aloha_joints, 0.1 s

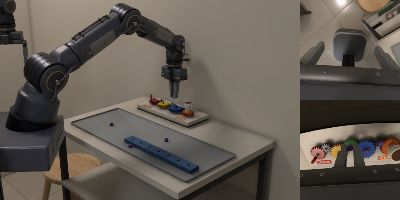R joints 46 49 -1 51 -14 66 8, 451 -643 84, 0 0 -100, -77 -64 0, 13. L joints -34 33 -6 91 -16 67 37, 445 27 242, 0 0 -100, 0 -100 0, 110. Torso joints 538. Base. Camera -1173 -498 615, 95 -2 -32, -3 -100 -1
[-0.600, 0.581, -0.102, 1.589, -0.271, 1.162, 0.641, 1.00, 0.800, 0.856, -0.021, 0.883, -0.242, 1.156, 0.132, 0.12, 0.538, 0.000, 0.000, 0.000]

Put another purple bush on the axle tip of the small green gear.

[-0.599, 0.582, -0.102, 1.590, -0.271, 1.161, 0.641, 1.00, 0.816, 0.840, 0.010, 0.938, -0.272, 1.120, 0.151, 0.00, 0.539, 0.000, 0.000, 0.000]
